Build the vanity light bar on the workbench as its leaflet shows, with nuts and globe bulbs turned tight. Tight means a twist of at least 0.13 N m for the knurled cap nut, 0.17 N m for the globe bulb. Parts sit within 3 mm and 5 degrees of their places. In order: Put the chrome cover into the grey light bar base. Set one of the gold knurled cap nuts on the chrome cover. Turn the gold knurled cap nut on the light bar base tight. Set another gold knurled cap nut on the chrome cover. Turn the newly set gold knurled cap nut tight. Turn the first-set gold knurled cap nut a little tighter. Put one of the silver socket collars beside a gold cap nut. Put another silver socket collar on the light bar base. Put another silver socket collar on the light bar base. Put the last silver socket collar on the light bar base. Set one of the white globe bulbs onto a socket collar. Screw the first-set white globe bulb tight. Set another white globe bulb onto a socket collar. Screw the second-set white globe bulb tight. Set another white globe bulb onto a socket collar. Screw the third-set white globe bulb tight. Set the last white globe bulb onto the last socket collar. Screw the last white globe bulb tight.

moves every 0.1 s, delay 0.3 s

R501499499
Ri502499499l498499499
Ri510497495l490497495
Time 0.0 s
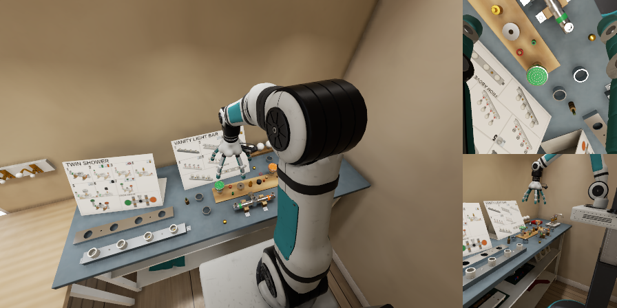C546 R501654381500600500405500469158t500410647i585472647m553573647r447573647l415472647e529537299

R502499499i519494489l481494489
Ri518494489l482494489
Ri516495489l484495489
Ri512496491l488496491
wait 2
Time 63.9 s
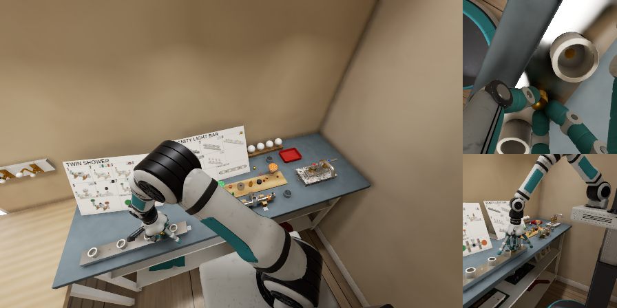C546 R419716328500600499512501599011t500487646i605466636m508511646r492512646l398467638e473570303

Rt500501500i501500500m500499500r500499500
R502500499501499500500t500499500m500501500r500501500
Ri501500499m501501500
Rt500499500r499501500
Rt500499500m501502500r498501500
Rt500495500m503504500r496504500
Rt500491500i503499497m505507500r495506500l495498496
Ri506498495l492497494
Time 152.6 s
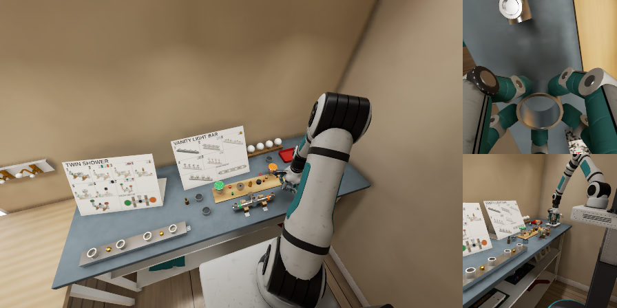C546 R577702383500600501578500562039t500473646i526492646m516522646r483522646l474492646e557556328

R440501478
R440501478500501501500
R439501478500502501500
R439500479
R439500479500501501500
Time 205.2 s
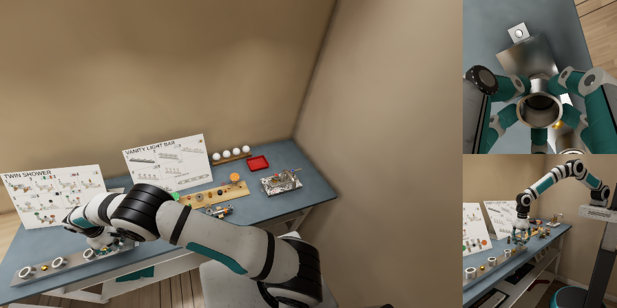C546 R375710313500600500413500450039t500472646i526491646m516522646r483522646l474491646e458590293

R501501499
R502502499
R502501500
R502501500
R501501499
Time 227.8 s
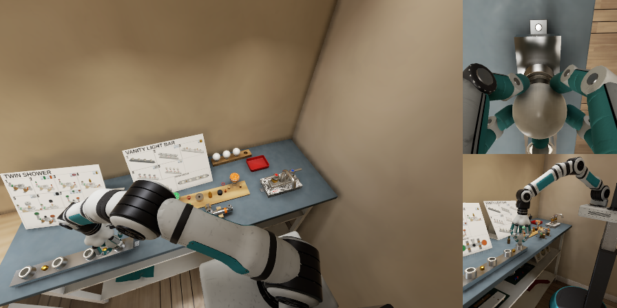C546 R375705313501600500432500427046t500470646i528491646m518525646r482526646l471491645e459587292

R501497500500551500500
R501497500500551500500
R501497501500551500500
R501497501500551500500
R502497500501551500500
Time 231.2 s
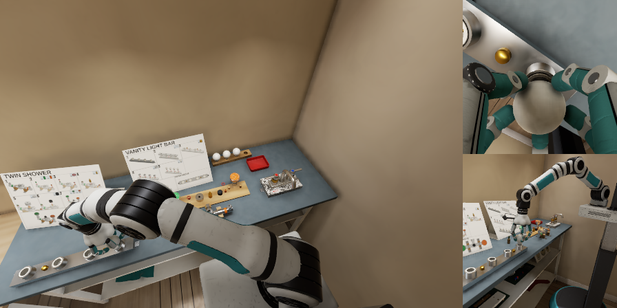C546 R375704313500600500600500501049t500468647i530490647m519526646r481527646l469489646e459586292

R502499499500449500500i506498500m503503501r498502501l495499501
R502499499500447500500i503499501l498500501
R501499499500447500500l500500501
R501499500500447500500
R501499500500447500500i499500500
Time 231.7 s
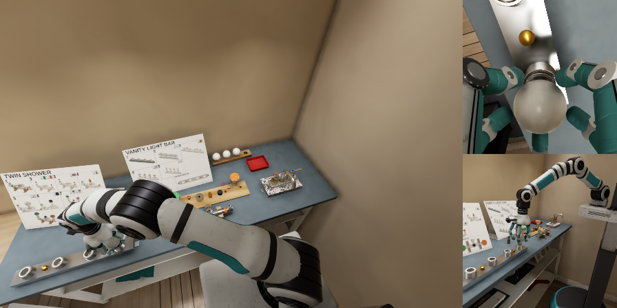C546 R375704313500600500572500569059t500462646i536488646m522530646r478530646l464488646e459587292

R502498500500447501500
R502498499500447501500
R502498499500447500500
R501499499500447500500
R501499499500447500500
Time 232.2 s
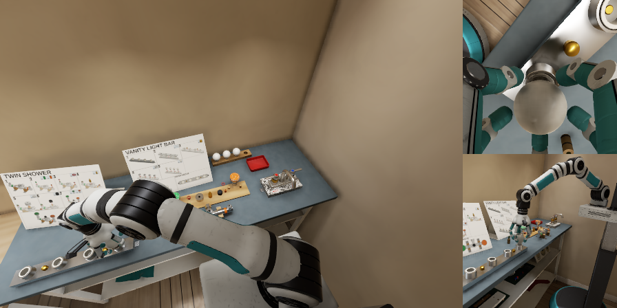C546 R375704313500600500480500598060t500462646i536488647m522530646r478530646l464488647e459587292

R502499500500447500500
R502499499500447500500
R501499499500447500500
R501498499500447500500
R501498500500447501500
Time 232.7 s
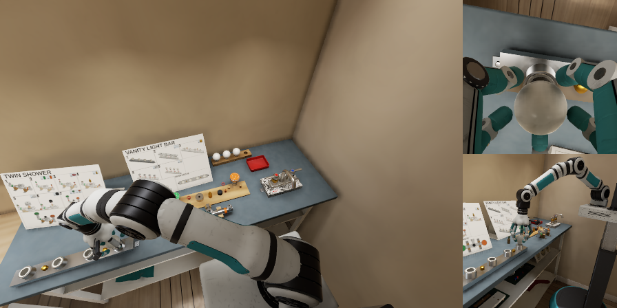C546 R375704313500600500407500536060t500462646i536488647m522530646r478530646l464488647e459587292

R501498500500447501500
R502499499500448500500
R502499499500447500500
R501499499500447500500
R501498499501447501500
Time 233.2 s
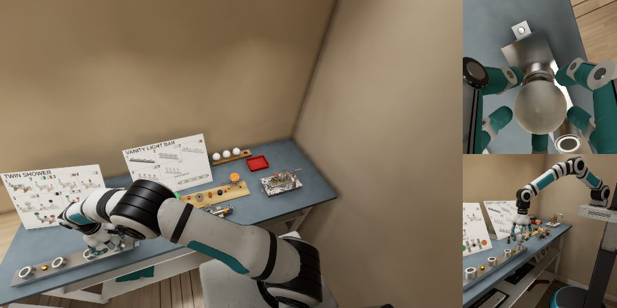C546 R375704313500600500419500441060t500462646i536488647m522530646r478530646l464488647e459587293

R502499499500447501500
R502498499500447500500
R502499500500447500500
R501499500500447500500
R501499500500447500500
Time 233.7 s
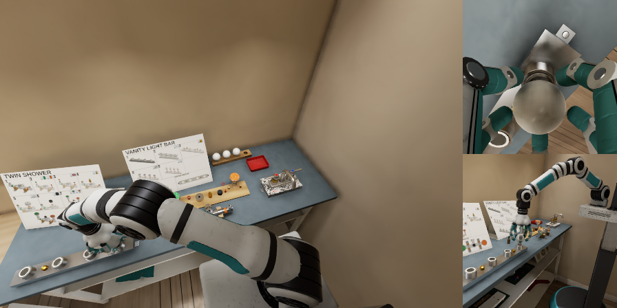C546 R375704313500600499507499400060t500462646i536488647m522530646r478530646l464488647e459587292

R501498499500451501500
R502498499500470501500
R502498499500489500500
hold
hold
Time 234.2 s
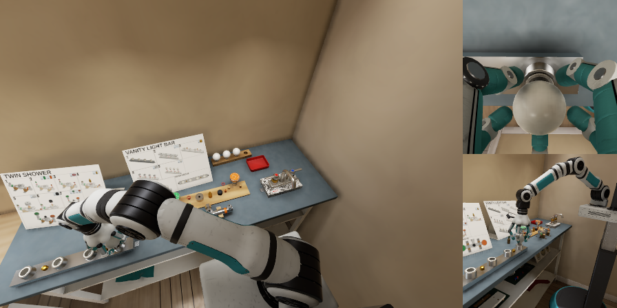C546 R375704313500600500584500446060t500462646i536488647m522530646r478530646l464488647e459587292

hold
hold
R501500500
hold
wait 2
R501499499500501501500t500503500i496501500m498498500r502497500l504501500
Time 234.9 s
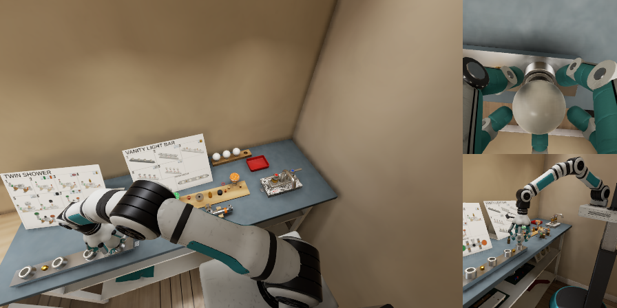C546 R375704313501600500586499450060t500462646i536488647m522530646r478530646l464488647e459587292

R501499499500503501500t500504500i495502500m497497500r503496500l505501500
R502499500500509500500t500504500i495502500m497497500l505502500
R502499500500517500500t500504500i495502500m497496500r503496500l505502500
R501499499500531500500t500504500i496501500m498496500
R501498499501544500500t500504500m498497500r499500500l501500500
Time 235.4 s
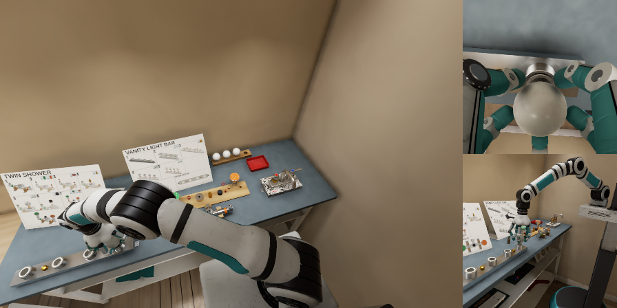C546 R375705313500600499584500446054t500465646i533489647m520528646r480528646l467489647e459587293

R502498500501550500500t500502499i494502498m497496499r503495498l507501498
R502499499500551500500t500506497i488504495m494492496r507490495l513503495
R501499499500551500500t500509495i485506492m491488493r510485492l517505492
R501498500500551500500r509487494
R501498500500551500500t500508497i486506493m492490494r508487494
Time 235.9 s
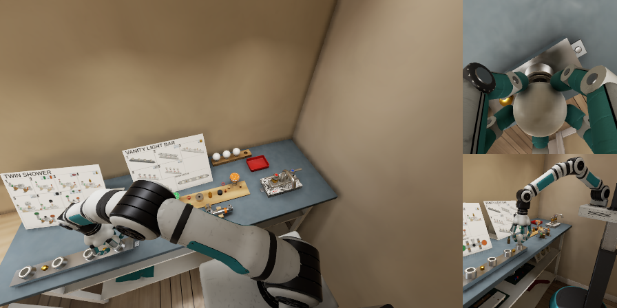C546 R375705313500600500528500404047t500468646i529490647m518525647r481527647l469491647e459587292

R502497500500551500500
R502497499500551500500
R501497499500552500500l515504494
R501497499500553500500
R501497500500553500500
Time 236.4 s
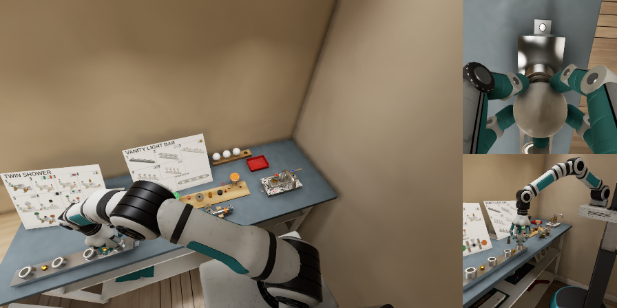C546 R375705313500600500437500422045t500469645i529490646m518524646r483526646l471491646e459587292

R501497500500553500500
R501497500500554500500
R501497500500554500500
R501497500500553500500
R501497500500553500500
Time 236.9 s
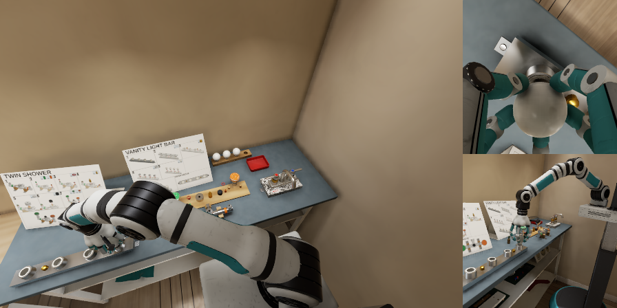C546 R375705313501600500401501510045t500469646i529490646m518524646r483526646l471491646e459588293

R502497500501554500500
R502497500501554500500i486508494m491491495r507487495
R501497500500553500500
R502497500500552501500
R502498500501552500500
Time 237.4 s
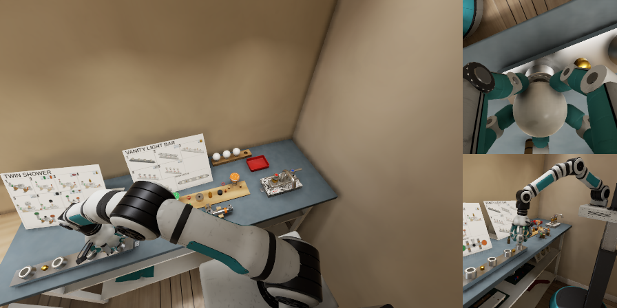C546 R375705313501600500456500590045t500469646i529490646m518524645r483526646l471491647e459588293

R502498500500551500500r507487494l515506493
R502497500500551500500
R502497500500551500500
R502498499501550500500
R502497499501550500500
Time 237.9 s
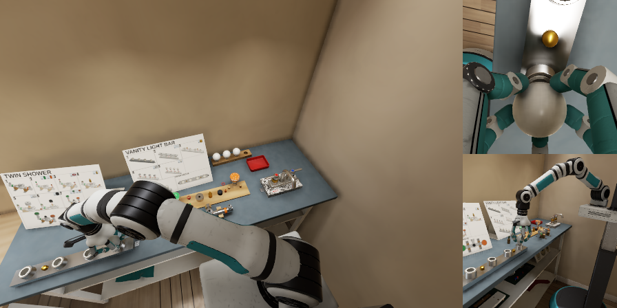C546 R375706313500600499550501586045t500469646i528490646m517524646r482525646l470490647e459588293

R502497500500551500500
R502497500500545500500
R502497500500526500500
hold
Ri487506494m493490495r509487494l515507493
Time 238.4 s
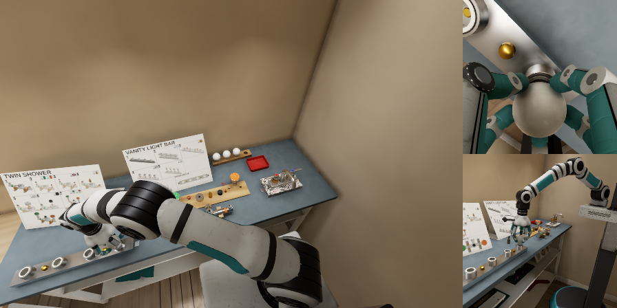C546 R375706313500600500600500510045t500469646i528491646m517524646r481525646l470490647e459588293

hold
Rt500505498i491504496m496493497r506492496l510505496
R502497499500499500500t500501499i498501499m499498499r501498499l502501499
R502497499500498500500t500499500i501500500m500501500r499500500l500499500
R502497499500497500500l499500500
R501498499500494500500t500499500i501500500m500501500r500501500
R501498499500488500500m501501500r500501500l500500499
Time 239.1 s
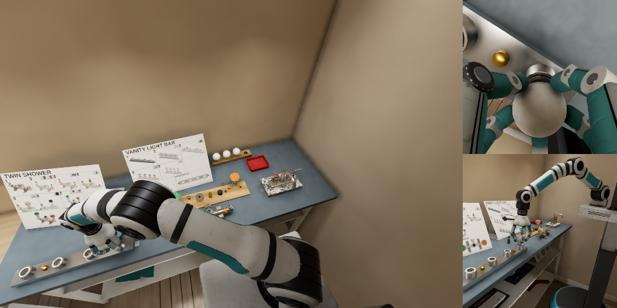C546 R375706313500600499600500496047t500468646i529490647m517525646r481526647l469490647e459587293

R502499499500479500500t500496500i503499500m503503500r498503500l497499500
R502499499500465500500i503499500l496499500
R501499499500453500500t500498500l497499500
R501499499500448500500t500499500i504499500m502502500r499502500l498499500
R502499500500447501500
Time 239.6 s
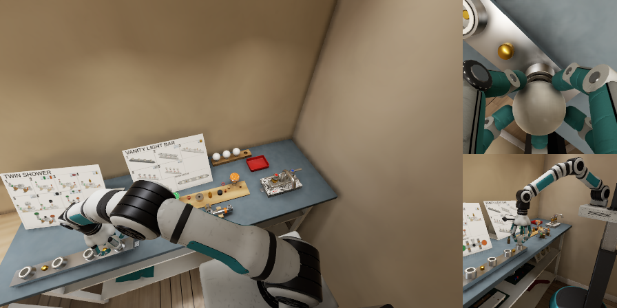C546 R375705313500600499598500522053t500465646i532490647m519528646r479528647l467489647e459588293

R502499500500447501500t500499501
R502499500500447500500m501501501
R501499499500447500500
R501499499500447500500
R501498499500447500500
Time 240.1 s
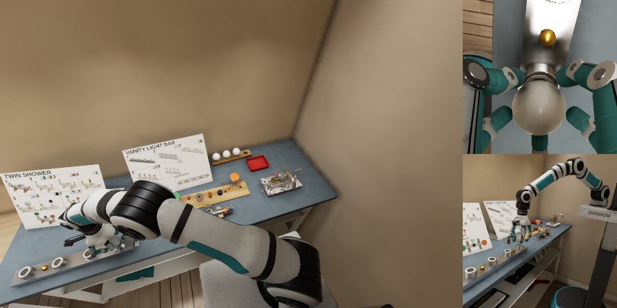C546 R375705314500600500536500593059t500463646i536489647m521530646r478530647l464488647e459588293

R502498499500447500500
R502498499500447501500
R501499499500447501500
R501499500500447500500
R502499500500447499500
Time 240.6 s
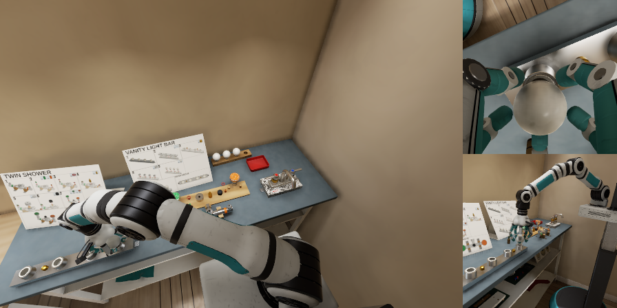C546 R375705313501600500441500581059t500462647i536489647m522531647r478530647l464488647e459588292

R502499499500447500500
R501499499500447500500
R501498499500447500500
R501498499500447500500
R502498499500447500500
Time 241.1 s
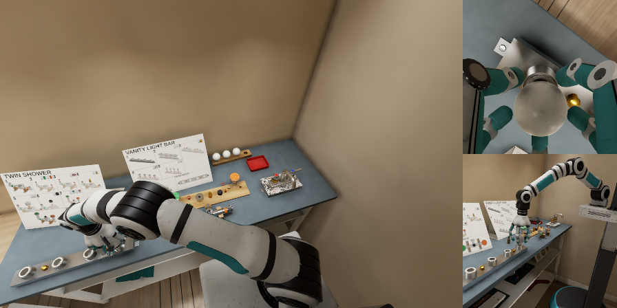C546 R375705313500600500400500493059t500462647i536489647m522531647r478530647l464488647e459588292

R502499500500447500500
R501499500500447501500
R501499499500448501500
R502498499500448500500
R502498499500447500500
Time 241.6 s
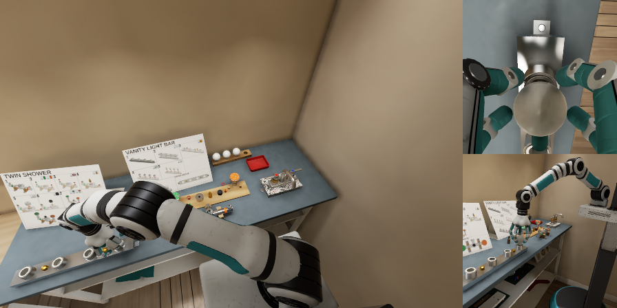C546 R375705314501600500452500412059t500462647i536489647m522531647r478530647l464488647e459588292

R501499499500447500500
R501499500500447500500
R502499500500447500500
R502498499500454501500
R502498499500474501500
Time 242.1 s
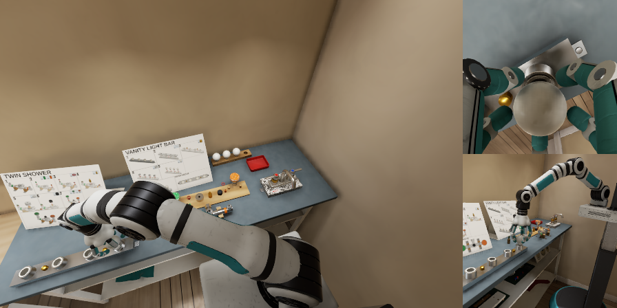C546 R375705313500600500548500412059t500462647i536489647m522531647r478530647l464488647e459588292

R501499499500491500500
hold
hold
R502498500500502500500t500503500i497501500m498497500r502497500l503501500
R502498500500503500500t500506500i495501500m497495500r503495500l506502500
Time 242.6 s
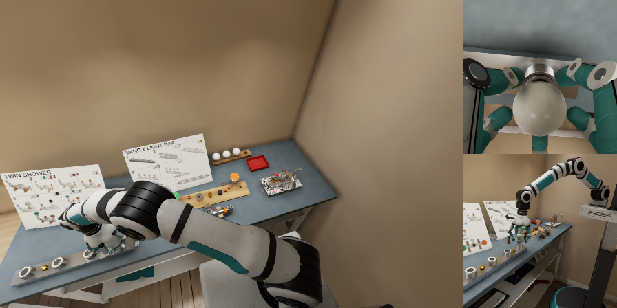C546 R375705313500600500587500450059t500462647i536489647m522531647r478530647l464488647e459588293

R502498499500509500500i495501500m497495500r503495500
R501499499500517500500t500505500i495501500m497495500r504496500l505502500
R501499499500531500500t500503499i496501499m497496499r503497499l504502499
R502499499500544500500t500507497i492503497m494492496r506492496l509503496
R502499500501550500500t500510495i487505494m490488493r508488493l514504493
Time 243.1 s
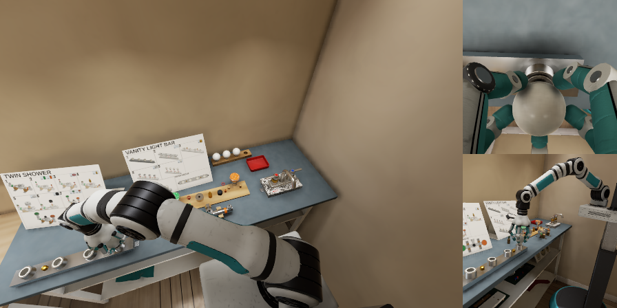C546 R375705313500600500581499441049t500467647i532490647m519527647r480526647l469490647e459588293

R501499500501551500500t500510496i488505495m491489494r507489495l513503495
R501498499500551500500t500510496i487505495m491488494r507488494l513503494
R502498499500551500500i487505494l513504494
R501498500500551500500r508488494
R501498500500552500500t500510496m491488493
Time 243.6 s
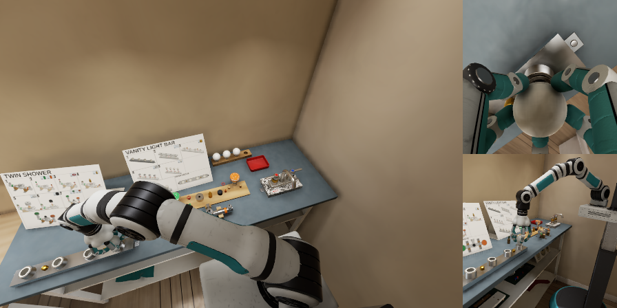C546 R375706313501600500509500400046t500469646i530490646m518525646r482525646l471491646e459588293

R501498500501553500500
R501498500501554500500
R501498500500554500500
R501497500500553500500
R501497500500553500500
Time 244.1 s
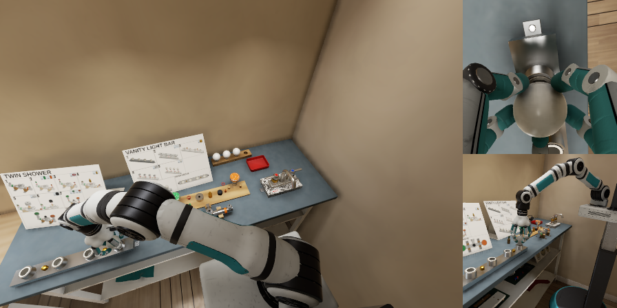C546 R375706313501600500422501437045t500469646i530490646m518525646r482525646l471491646e459588293

R501498500501553500500
R502497500501553500500r506488495l513503495
R502497500500554501500
R501498500500554501500
R502497500500553500500
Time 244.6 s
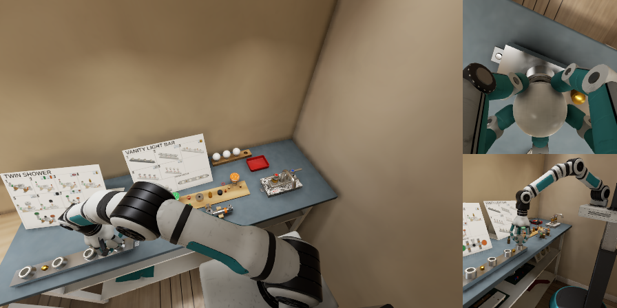C546 R375706313501600500405501532045t500469646i530490646m519525646r483525646l471491646e459588293

R502497500500553500500
R502498500500553500500
R502497500500553500500
R502497500500554500500
R502497500501554500500
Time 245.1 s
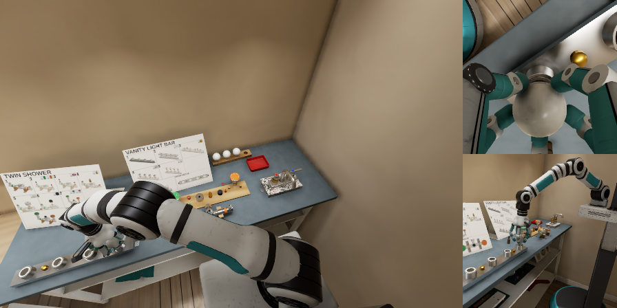C546 R375706313500600499477501597045t500469646i530490646m518525646r482524646l471490646e459588293

R502497500501553500500
R502497499500552500500
R502497500500552500500
R502497500500551500500
R502497499500550500500t500511495m492488494l514505494
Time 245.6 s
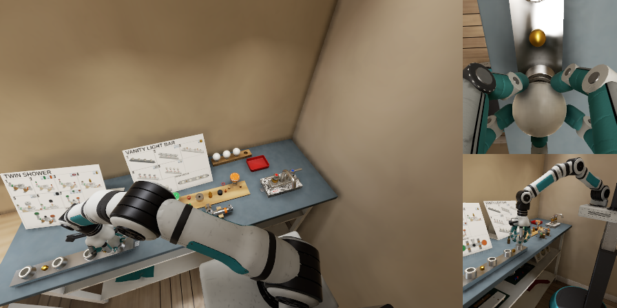C546 R375706313500600500570500572045t500469646i529490646m518525646r482524646l471490646e459588293

R502497499500539500500
R501497499500519500500
R501497499501505500500
hold
Ri487504495r508488494
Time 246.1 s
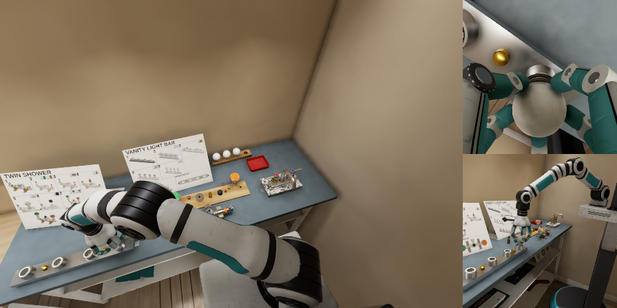C546 R375706313500600499600500497045t500469646i529490646m518525646r481524646l471490646e459588293

Rt500506498i493502498m496494498r504494498l507502498
R502497500500499500500t500499500i499500500m500499500r500499500l501500500
R502497500500498500500i501500500m500501500r499500500l499500500
R502498499500497500500r500501500
R501498499500493500500t500500499i501500499m501500499r500501499l500500499
R501498499500487500500t500499499m501500499l499500499
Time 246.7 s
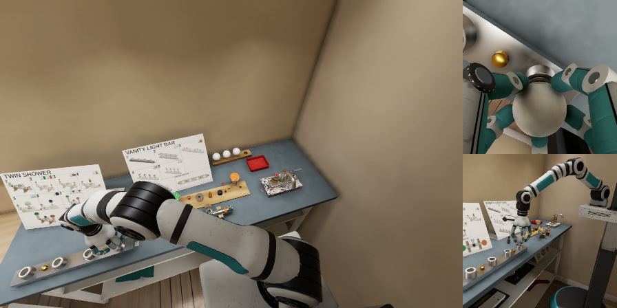C546 R375706313500600500600500496047t500468646i530490646m518526646r481525647l470490647e459588293

R502499499500476500500t500496500i504498500m503503500r498503500l496499500
R502499499500461500500m503503500r498504500l495499500
R502499500500451500500i502499500
R502499500500448500500t500498500i502500500
R501499499500448500500
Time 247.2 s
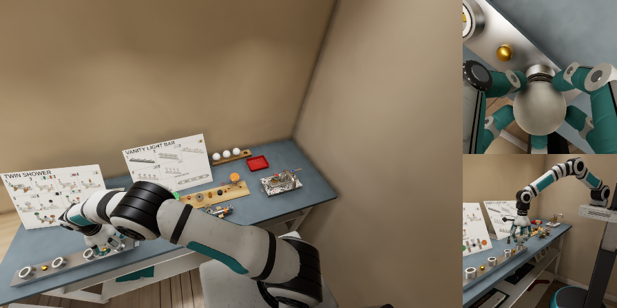C546 R375706313500600500598500518052t500466646i532490646m520527646r480527646l468489646e459588293

R501499499500448500500
R502499499499448500500
R502499500499448500500
R501498500500448501500
R501498499500448501500
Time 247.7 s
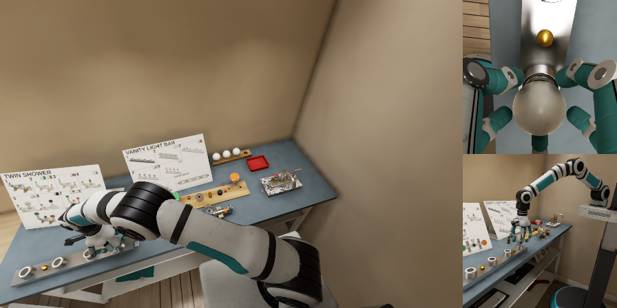C546 R375706313500600500541500591059t500462646i535489646m522530646r478530646l464488646e459588292

R502499499500448500500
R502499499500448500500
R501499499500448500500
R501498499500448500500i501499500
R502499499500448500500
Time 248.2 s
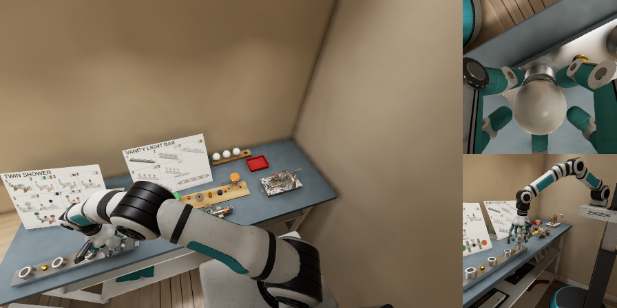C546 R375706313500600500447500585059t500462646i536489646m522530646r478530646l464488646e459588293

R502499500500448500500
R501498500500449500500
R501498499500464500500
R501499499500485500500
hold
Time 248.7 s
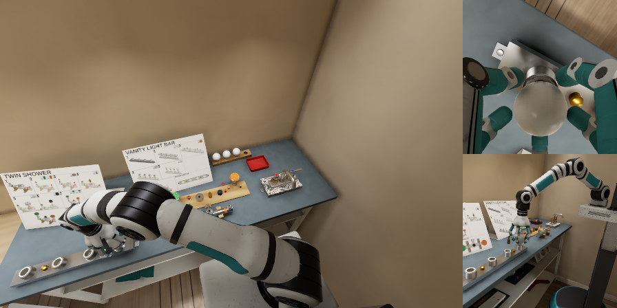C546 R375706313501600500400501502059t500462646i536488646m522530646r478530646l464488646e459588293

hold
hold
R502499499500503501500t500503500i497501500m498498500r502497500l503501500
R502499499500509501500i494502500m498497500r503497500l504501500
R502498500500517500500t500504500i492503500r503497500
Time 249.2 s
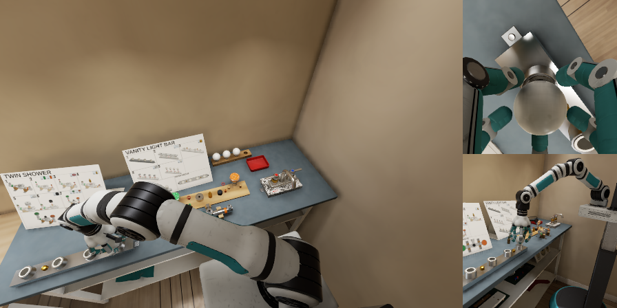C546 R375706313501600500404501470059t500462646i536488646m522530646r478530646l464488646e458589293

R502498500500527500500t500504500i497501500m498497500r503497500l504501500
R501499499500536500500i496501500m498497500r502496500l504502500
R501499499500541500500t500504500i501500500m500501500l504502500
R501499500500542500500t500502500i496502499m498498499r502497499l503501499
R502499500500541500500t500506498i490504497m494493497r505492496l508502497
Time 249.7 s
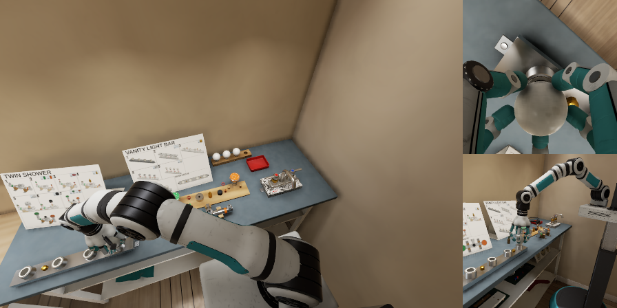C546 R375706313500600500400500503050t500467646i531489646m520527646r481527646l468489646e459588293

R502499499501541500500t500510495i484506493m491488494r508487493l513504494
R501499499501542500500m492489495l511504495
R501498500500541500500t500509496i486505494l511503495
R502498500500535500500
R502498500500530500500
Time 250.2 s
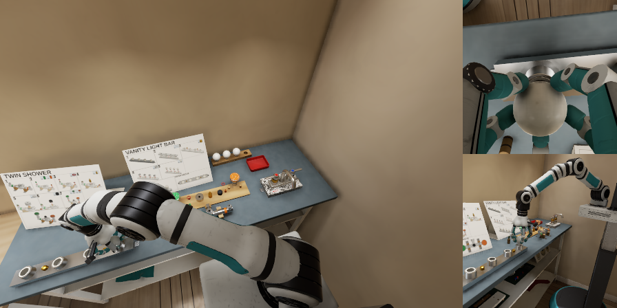C546 R375706313501600500431500573046t500469646i529490646m518525645r483526646l472491646e459588293

R502498500500528500500
R502498500500527500500
R502498499500527500500
R502498499500527500500
R502498499501527500500
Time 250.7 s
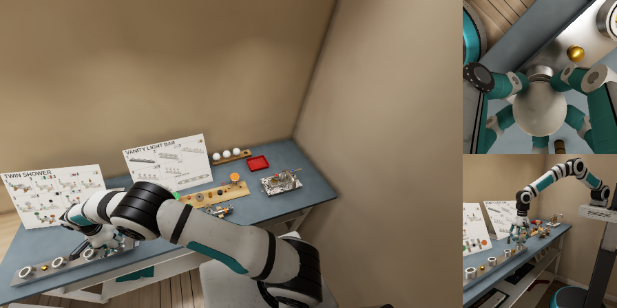C546 R375707313501600500486500599046t500469646i529489646m518525645r483525646l472491646e459589293

R502497500501528500500
R501497500500528500500
R501497500500527500500
R502497500500527500500
R501497499500527500500
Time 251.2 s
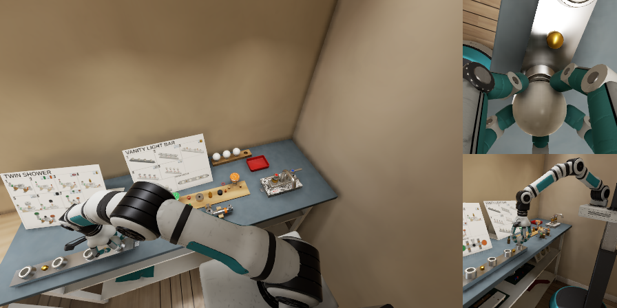C546 R375707313500600500538500593046t500469646i529489646m518525645r483525646l472491646e459588293

R501497499500527500500r506487494
R501497499500528500500
R501497499500528500500i488509494m491493496r504486494l512500495
R501497499501528500500
R502497499501528500500i489511494m490494496r502484494l513498495
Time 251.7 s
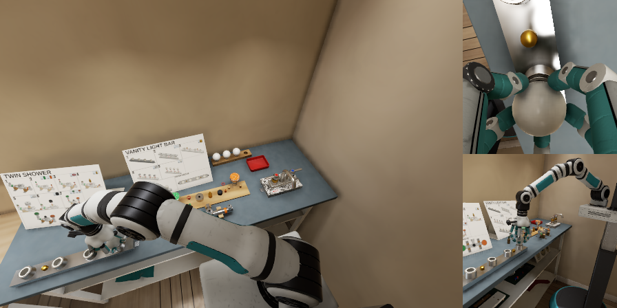C546 R375707313501600500578500563046t500469646i528487646m520523645r484526646l471493646e459589293

R502497499500527500500i490512495m488496496r500483494l515494495
R501499499500493500500i491515495m487496496l515492495
Ri491518495l515491495
R501499499i490512495m491494496r504486495
Ri488505495m494493496r507488495
